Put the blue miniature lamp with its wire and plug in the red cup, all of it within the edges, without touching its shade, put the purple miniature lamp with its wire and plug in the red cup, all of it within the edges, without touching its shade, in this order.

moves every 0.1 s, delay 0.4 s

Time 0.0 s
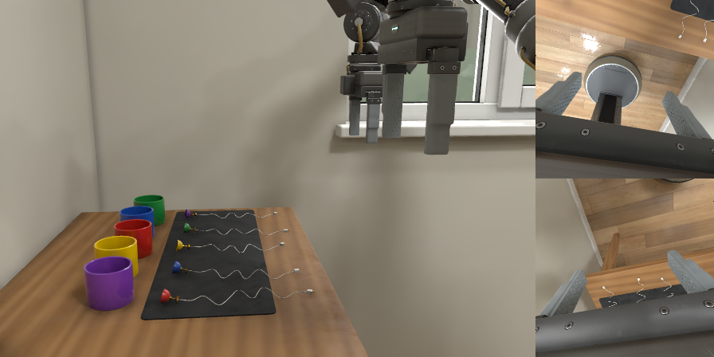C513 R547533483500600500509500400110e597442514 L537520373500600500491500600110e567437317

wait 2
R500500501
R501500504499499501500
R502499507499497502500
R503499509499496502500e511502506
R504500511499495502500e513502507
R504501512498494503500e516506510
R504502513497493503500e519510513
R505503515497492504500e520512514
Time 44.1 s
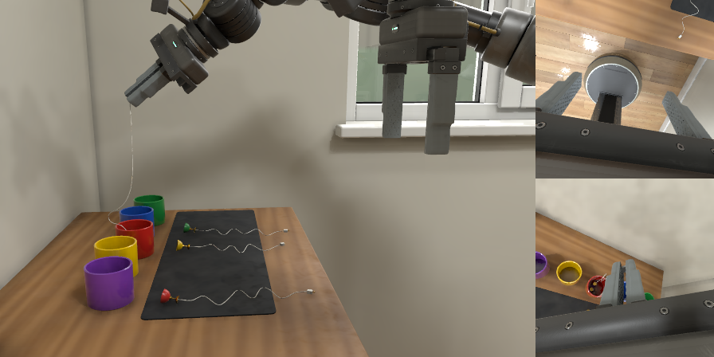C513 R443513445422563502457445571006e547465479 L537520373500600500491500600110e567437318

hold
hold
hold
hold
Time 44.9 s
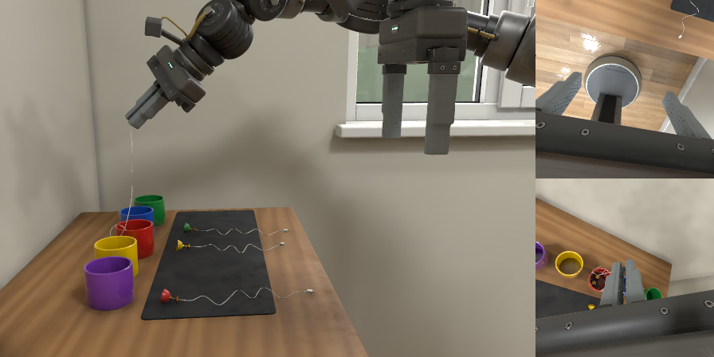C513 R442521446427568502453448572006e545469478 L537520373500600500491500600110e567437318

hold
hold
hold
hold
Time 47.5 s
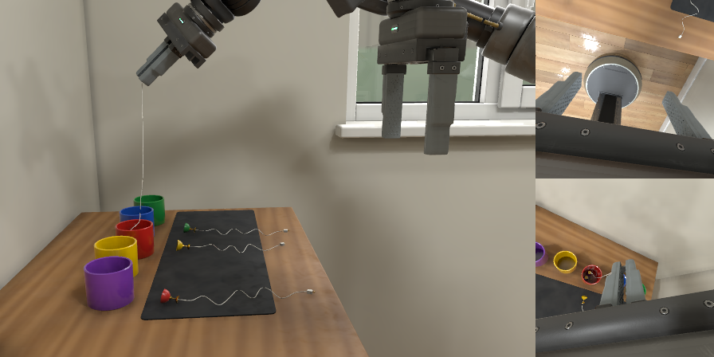C513 R446504452427568502453448572006e550460481 L537520373500600500491500600110e567437318

hold
hold
hold
hold
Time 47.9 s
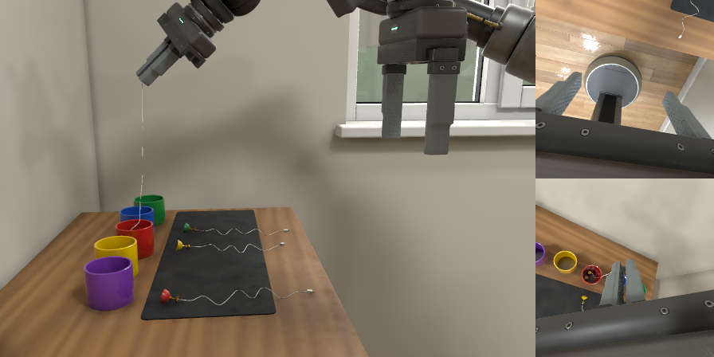C513 R446504452427568502453448572006e550460481 L537520373500600500491500600110e567437318

R499504498
R497510495
R495517493
R494521492
R495523493
R497523495
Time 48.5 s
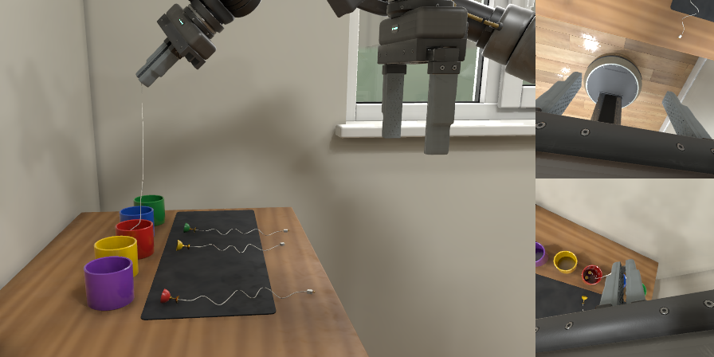C513 R446505452427568502453448572006e550460481 L537520373500600500491500600110e567437318

R498520496
R499516497
R500509498
hold
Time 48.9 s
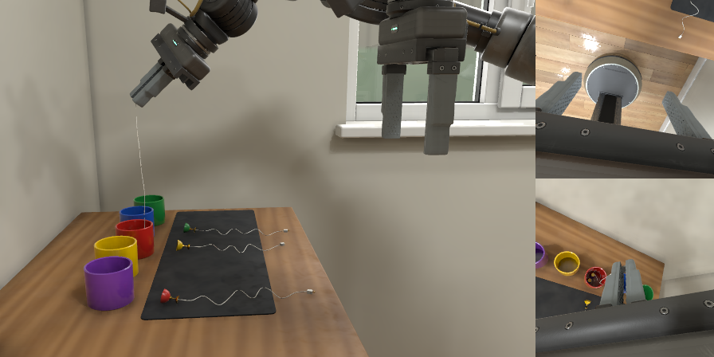C513 R444512449427568502453448572006e547464480 L537520373500600500491500600110e567437318

hold
hold
hold
hold
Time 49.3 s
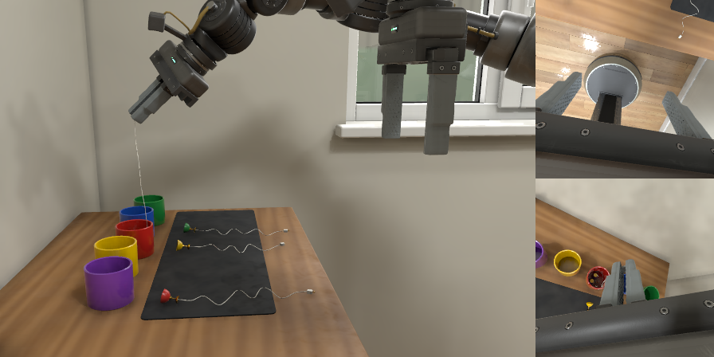C513 R443519448427568502453448572006e546468480 L537520373500600500491500600110e567437318

hold
hold
hold
R497506499500500499500
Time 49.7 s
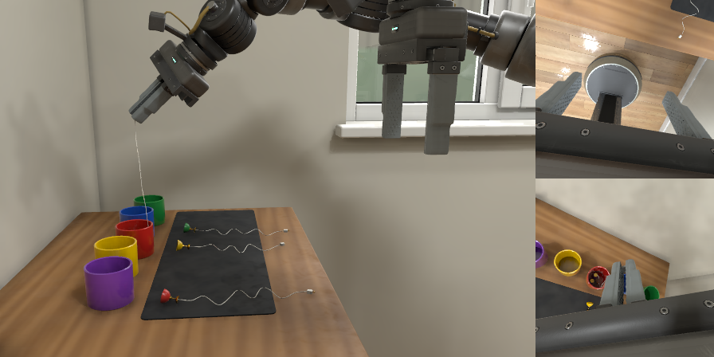C513 R443519448427568502453448572006e546468480 L537520373500600500491500600110e567437318

R494514499500500498500
R493523499500500497500
R494528499500500496500
R496530499500500495500
